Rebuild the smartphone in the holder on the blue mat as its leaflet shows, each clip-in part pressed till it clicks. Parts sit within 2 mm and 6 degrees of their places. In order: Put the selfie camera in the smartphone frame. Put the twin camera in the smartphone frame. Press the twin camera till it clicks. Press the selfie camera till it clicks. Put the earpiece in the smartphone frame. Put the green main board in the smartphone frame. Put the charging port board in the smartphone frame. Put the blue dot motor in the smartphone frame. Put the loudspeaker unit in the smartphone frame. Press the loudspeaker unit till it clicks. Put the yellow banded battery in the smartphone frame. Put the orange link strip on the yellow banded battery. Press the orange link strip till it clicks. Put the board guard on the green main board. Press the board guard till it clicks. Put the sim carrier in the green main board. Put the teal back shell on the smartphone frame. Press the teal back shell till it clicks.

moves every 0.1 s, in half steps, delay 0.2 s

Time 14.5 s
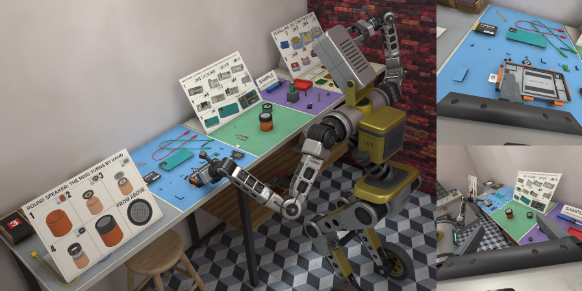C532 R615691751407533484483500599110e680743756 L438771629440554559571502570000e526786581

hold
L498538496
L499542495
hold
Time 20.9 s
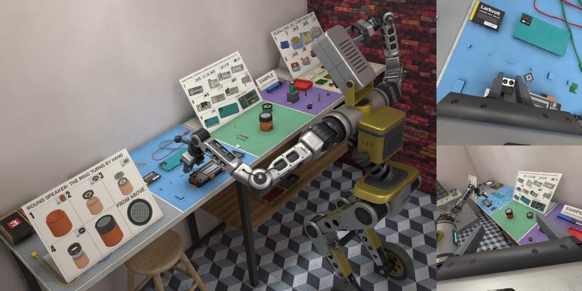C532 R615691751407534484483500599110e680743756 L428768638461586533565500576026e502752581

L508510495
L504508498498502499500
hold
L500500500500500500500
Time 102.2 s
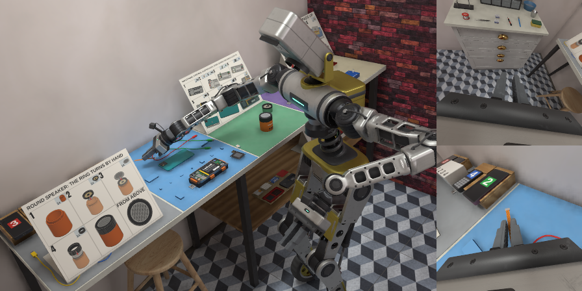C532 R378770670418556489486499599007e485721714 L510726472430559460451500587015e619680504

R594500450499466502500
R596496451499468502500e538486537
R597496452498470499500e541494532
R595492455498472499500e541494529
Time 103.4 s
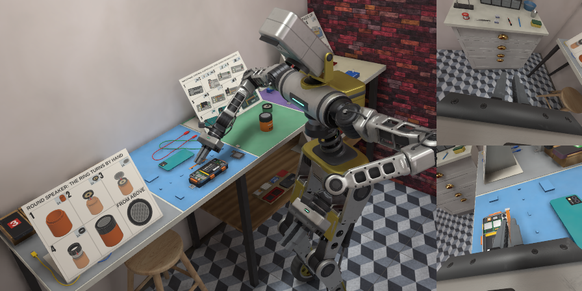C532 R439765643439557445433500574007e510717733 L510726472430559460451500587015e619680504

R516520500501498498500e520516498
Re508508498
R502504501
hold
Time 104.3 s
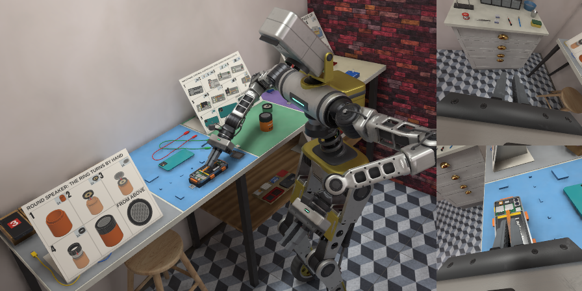C532 R449769642443559443430500571007e518722733 L510726472430559460451500587015e619680504

R500506500e510514495
hold
R500502500500500500505
R500500500
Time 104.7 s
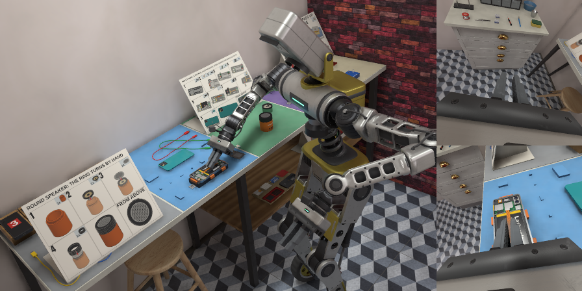C532 R449771642443559443430500571007e521725732 L510726472430559460451500587015e619680504

hold
hold
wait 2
R500494500
R500490500500500500488e505504499
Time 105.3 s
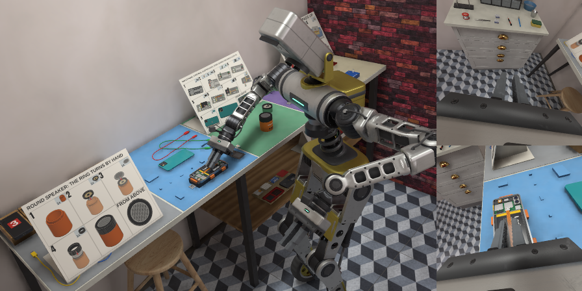C532 R449771642443559443430500571012e521725732 L510726472430559460451500587015e619680504

hold
hold
hold
hold
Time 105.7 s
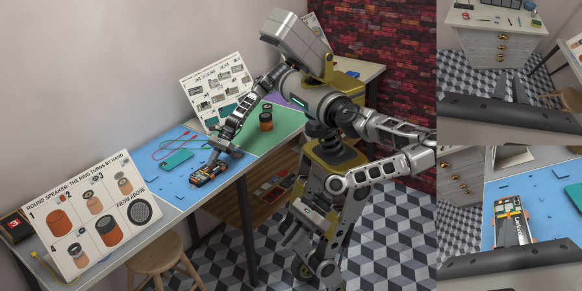C532 R449770642443559443430500571000e521726732 L510726472430559460451500587015e619680504

R500504500
R500508500e509512494
R500512500e514518492
R502514501e514516492
R504518505e515514495
R504522505e513514494
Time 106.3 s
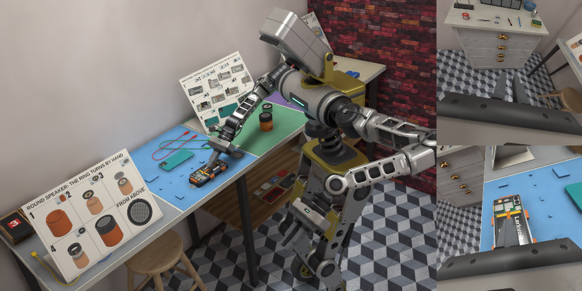C532 R449771642442558443429500571000e524728731 L511726472430559460451500587015e619680504

R504524505
hold
hold
R501506505e504504498
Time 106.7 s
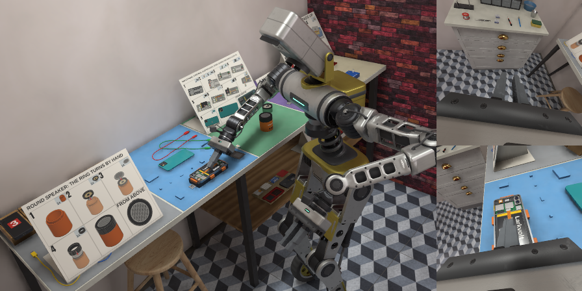C532 R449771642442557442429499571000e526730730 L511726472430559460451500587015e619680504

R501490505e505504499
R500476500502496497500e492492505
R501468494501492498540e477472514
R506470487503484499540e460452520
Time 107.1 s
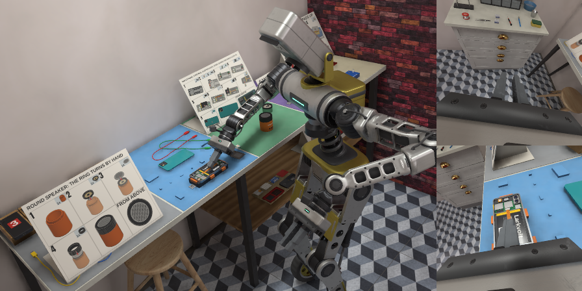C532 R449771643442558443430500571000e527730730 L510726472430559460451500587015e619680504

R508472479503476499540e448444520
R511478474501474498540e447446514
R510484476500478500537e455456508
R507490481500488500500e473476502
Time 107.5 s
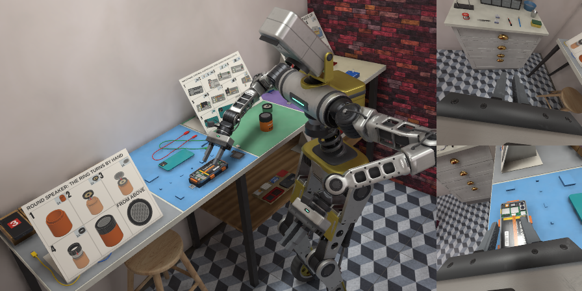C532 R450764640450560437422500562046e519722733 L510726472430559460451500587015e619680504

R505492489500494500500e487490499
R503494495
hold
hold
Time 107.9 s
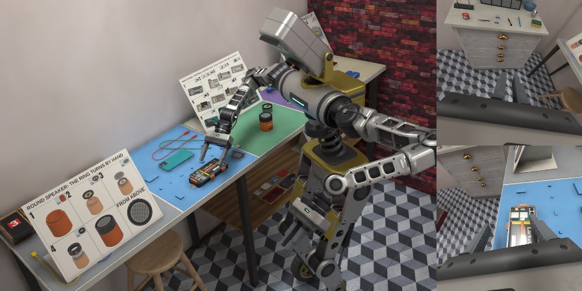C532 R452761636457560432415499553083e512716734 L510726472430559460451500587015e619680504

hold
B496500500
B483500500
B468500500
B457500500
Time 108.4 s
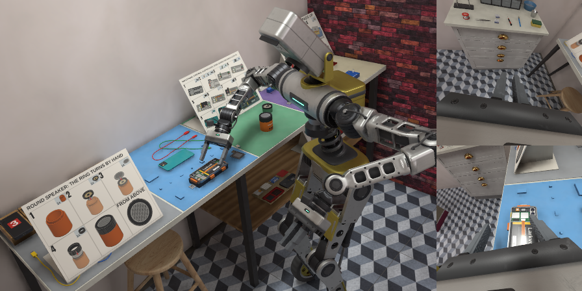C532 R453761636458560432415500553083e515716735 L511726472430559460451500587015e622680505

B457500500
B467500500
B484500499
B498500492
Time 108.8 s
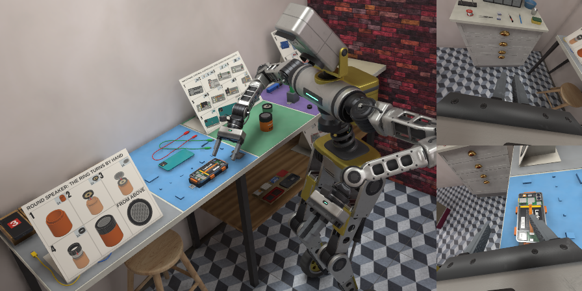C532 R468761643457560432415499553083e527716741 L526726479430559460451500587015e634680511

B503500477
L496502500 B502500460
L499498502 B500500447
R501500503 L499498502 B500500440
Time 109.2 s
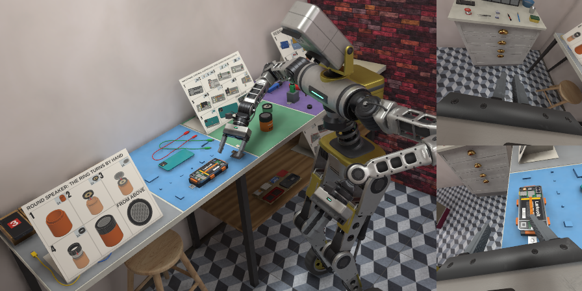C532 R471761648455560434417499556083e535716744 L525726482429559463453500588015e634680511

B500500440
B499500447
B499500460
B500500477
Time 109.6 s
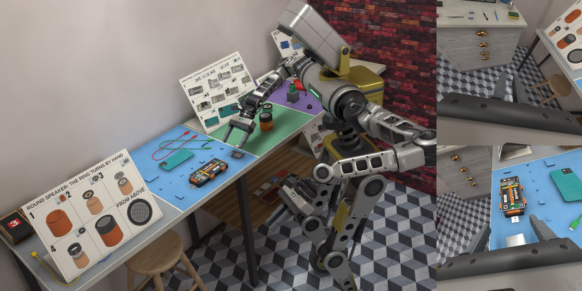C532 R477761670443560443429500571083e560715753 L496726497423559477471500596015e607680504

R499500497 L501502498
L502502497
hold
hold
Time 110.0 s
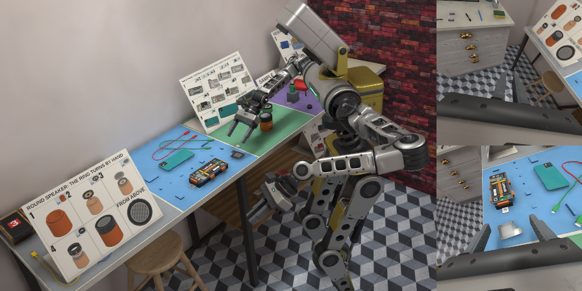C532 R480761677440560447434499575083e565715754 L489726503422559482477500597015e602680503

hold
R500508496500498500500
R502516489500496500500
R505524484501490498500
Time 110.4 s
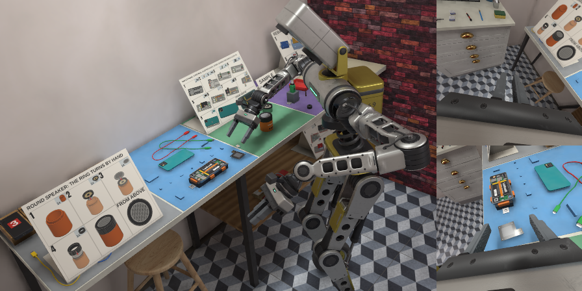C532 R479761676440560447433499574083e564716754 L489726502422559482477500597015e603680503

R506528483502484497500
R502528485502482497500
R500526488501484498500
R500520496501490498500
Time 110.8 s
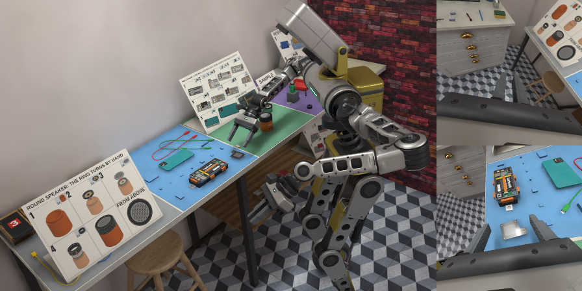C532 R480767673446561442427500568083e560716753 L489726502422559482477500597015e603680503

R499514497
R501508498500498500500
hold
hold
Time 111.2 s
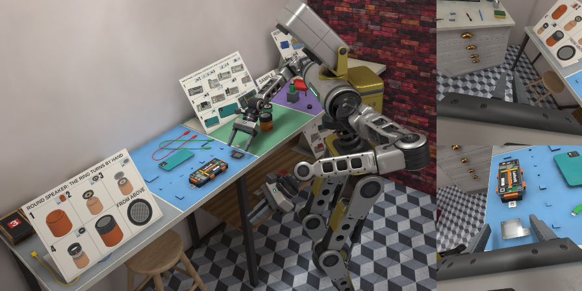C532 R480771672450562439423500563083e558717753 L489726502422559482477500597015e603680503

R500500500
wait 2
R494516494500502500478
R490530489
R492530490
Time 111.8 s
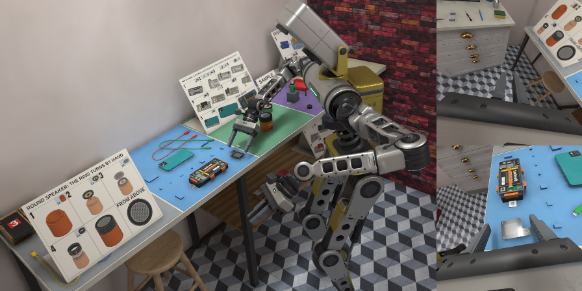C532 R480771671451562439422500563083e558717753 L489726502422559482477500597015e603680503

R498522496
R500514500
hold
R499502502
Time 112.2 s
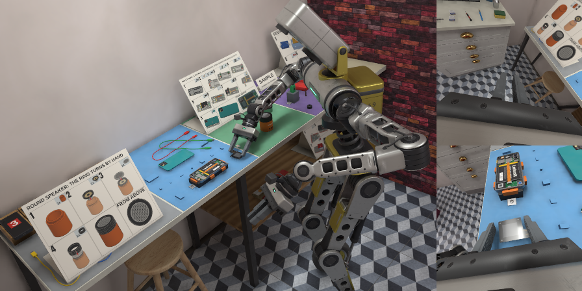C532 R479777670450562439423500564061e558724750 L489726502422559482477500597015e603680503

R500502500500500500488
hold
R500500500
hold
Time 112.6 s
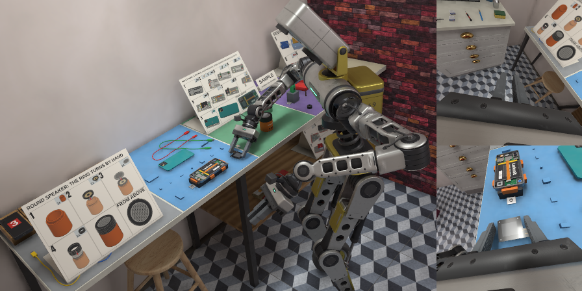C532 R479778670450562439423500564052e558724749 L489726502422559482477500597015e603680503

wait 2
R500494500
R498484499
R494474494500496500500
R487466487500494500500
R468464476501490498500
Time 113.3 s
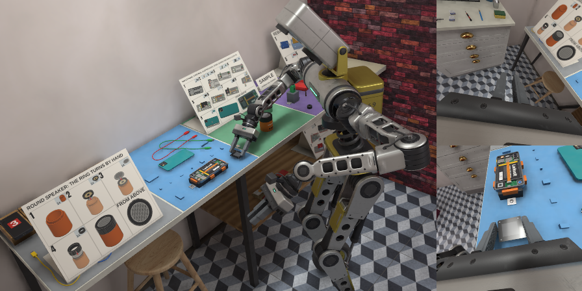C532 R479775670450562439423500563052e557723750 L489726502422559482477500597015e603680503

R450462463501486498500
R438468453501488498500
R450480460
R476492481500498500500
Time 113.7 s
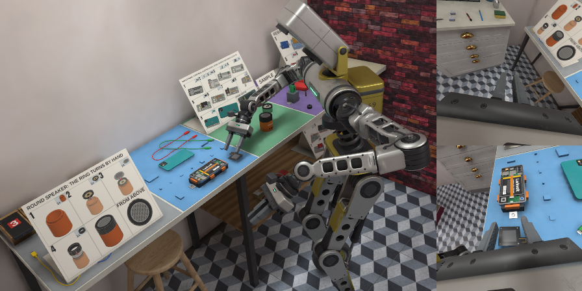C532 R472768665455563436418500558049e550726747 L489726502422559482477500597015e603680503

hold
hold
hold
hold
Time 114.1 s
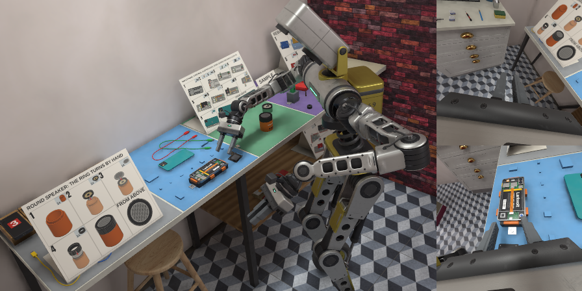C532 R465766659457563435417500555049e544730742 L489726502422559482477500597015e603680503

R500500500e493486507
Re484470514
Re482464515
Re483464513
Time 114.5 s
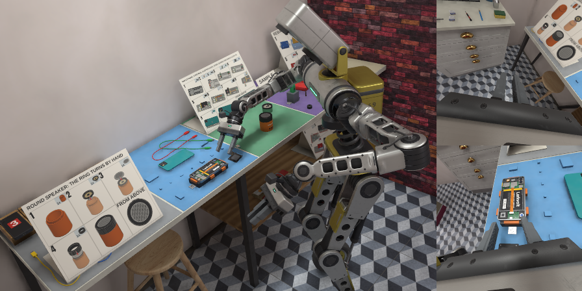C532 R465766659457563435417500555049e543729742 L489726502422559482477500597015e603680503

Re483464513
Re482466510
hold
hold
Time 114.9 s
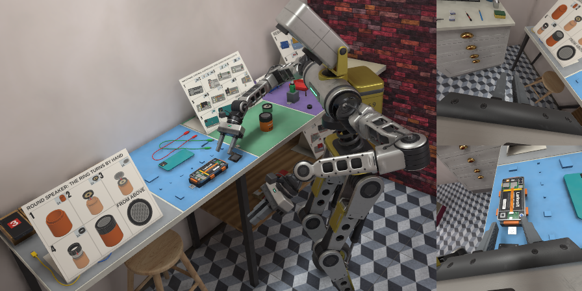C532 R465766659457563435417500555049e539720746 L489726502422559482477500597015e603680503

hold
hold
R509494505501502498534
R519490514505504496500
R533498527510510492500
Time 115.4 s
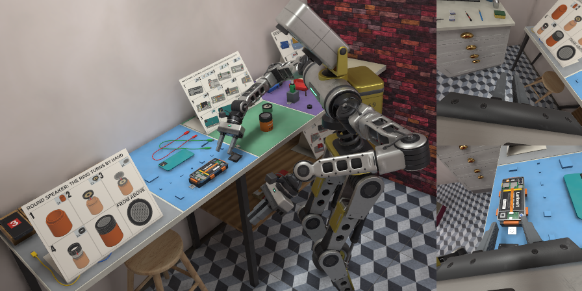C532 R465766660457563435417500556049e539718747 L489726502422559482477500597015e603680503

R545510534513514489500
R543522533514516488500
R534528525512514488500
R518526513509508494500
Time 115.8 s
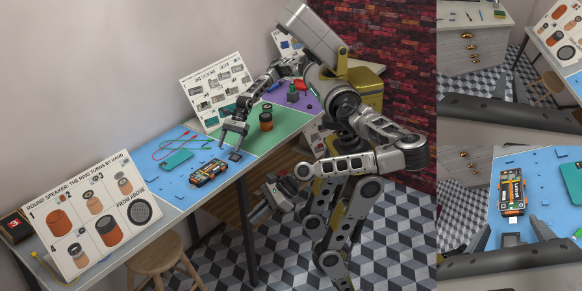C532 R473766666456571444422501562083e543713751 L489726502422559482477500597015e603680503

R505520503505504496500
R501512498
hold
hold
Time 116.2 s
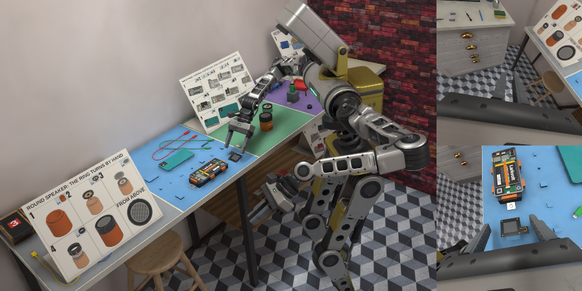C532 R477771668457575451426501567083e544714751 L489726502422559482477500597015e603680503

R500500500
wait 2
R495518492502504501478e492514490
R492534486504506500500
R495532490
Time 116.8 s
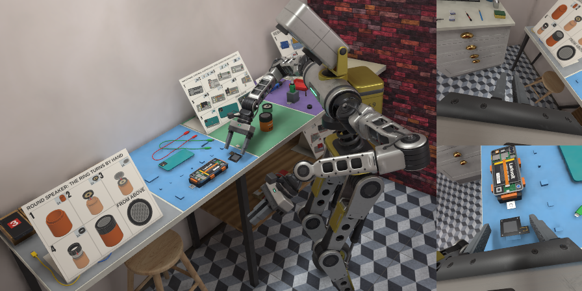C532 R477772668457576451426501567083e544715750 L489726502422559482477500597015e603680503

R499524497500502500500
R500514500
hold
R499502502
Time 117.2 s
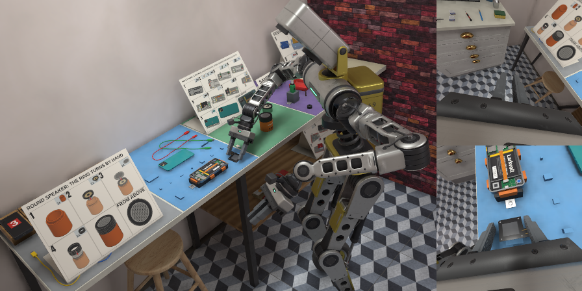C532 R476778666455576453428500569061e543720748 L489726502422559482477500597015e603680503

R500502500500500500488
hold
hold
hold
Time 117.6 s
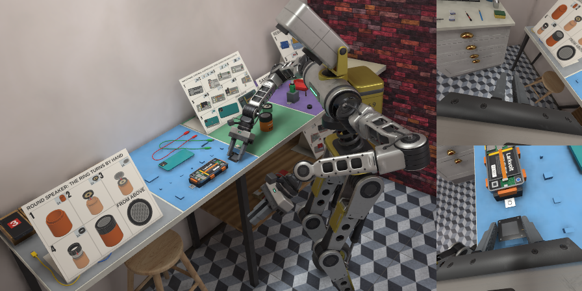C532 R476779666455576453428500569052e543720748 L489726502422559482477500597015e603680503

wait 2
R500492500
R500484500
R497470498499500502500
R489458491498500503500
R471448471493502507500
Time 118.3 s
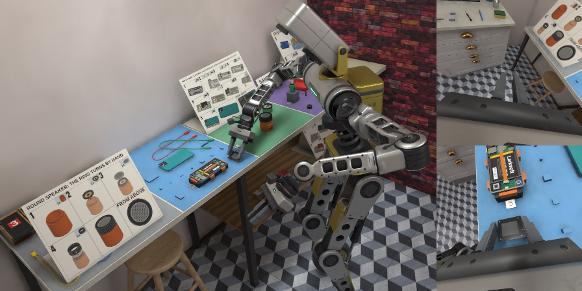C532 R476777666455576453428500569052e543719748 L489726502422559482477500597015e603680503

R452446452489502510500
R437458438488500512500
R429472428488500512500
R425484424488502512500
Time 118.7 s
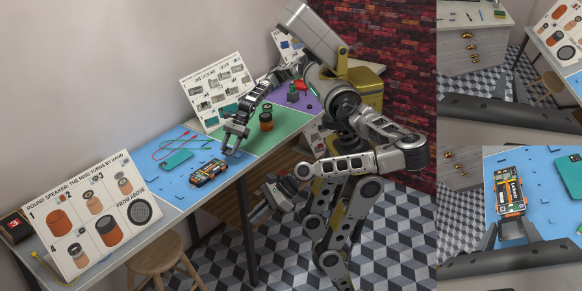C532 R466765656450569448428500570052e536724743 L489726502422559482477500597015e603680503

R428494426488502512500e452540433
R440510440488502512500
R456522457492502509500
R477526476
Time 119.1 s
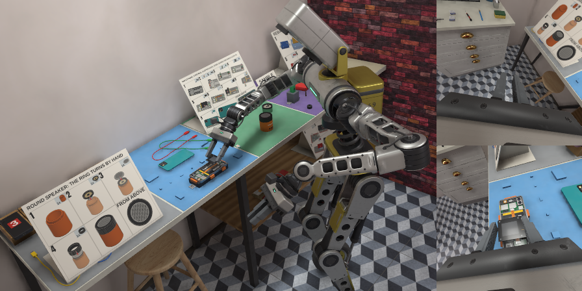C532 R450763641444560443429500570052e526733729 L489726502422559482477500597015e603680503

R491522492498500503500
hold
R502504501
hold
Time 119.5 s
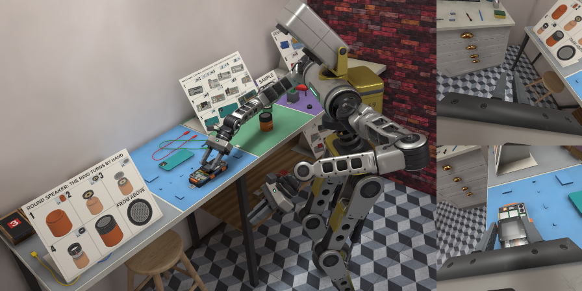C532 R447768638442558442429500571052e525736725 L489726502422559482477500597015e603680503

hold
R484502483
R466504467500502500500
R460506462
R465506465
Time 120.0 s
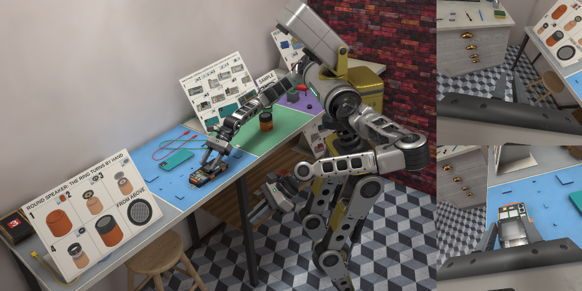C532 R446768637442557442429500571052e525736723 L489726503422559482477500597015e603680503

R477508476
R489510491
R497508498
R500506500
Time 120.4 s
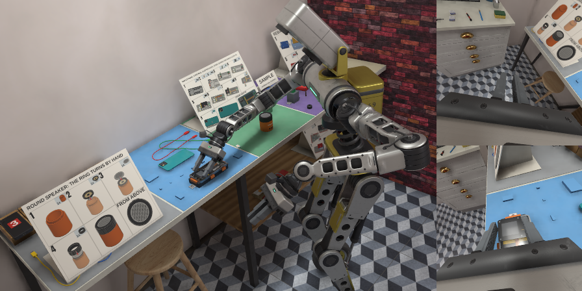C532 R438770629442558443430500571052e519738714 L489726502422559482477500597015e603680503

hold
R500500500500500500510
R500500500500500500504
hold
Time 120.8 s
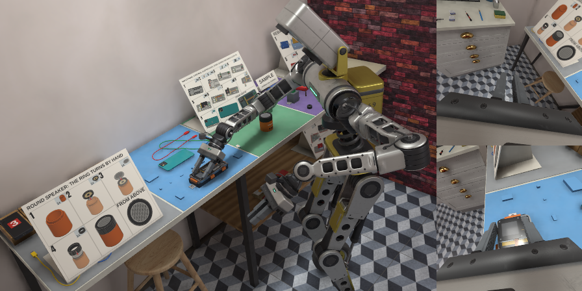C532 R438771629442558443430500571052e519738714 L489726502422559482477500597015e603680503

hold
hold
hold
R500496500
R499492502500500500470
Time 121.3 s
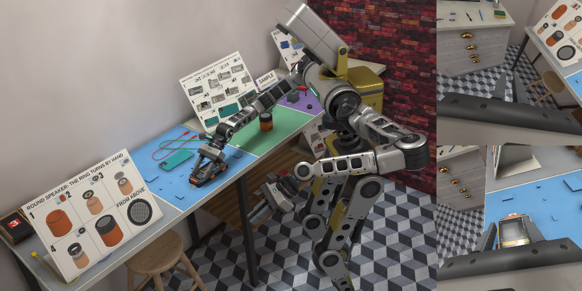C532 R438771629442558443430500571056e519738714 L489726502422559482477500597015e603680503

R496492510
R492496516
hold
R498500503
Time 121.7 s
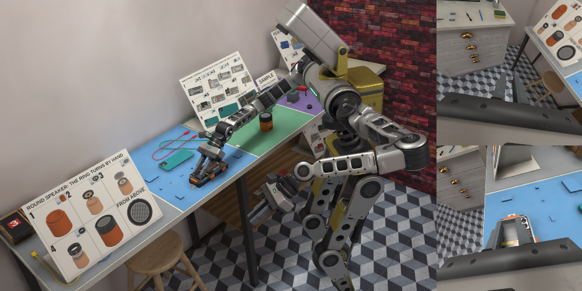C532 R438770630442558443430500571026e519738714 L489726502422559482477500597015e603680503

hold
R500500500500502500474
hold
hold
hold
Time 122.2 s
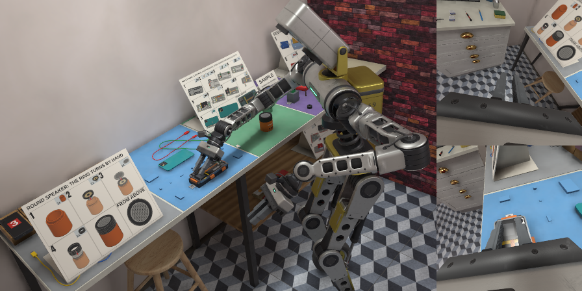C532 R437769631441558443430500572021e519737715 L489726502422559482477500597015e603680503

R500504500
R500508500
R502512501
R502512501
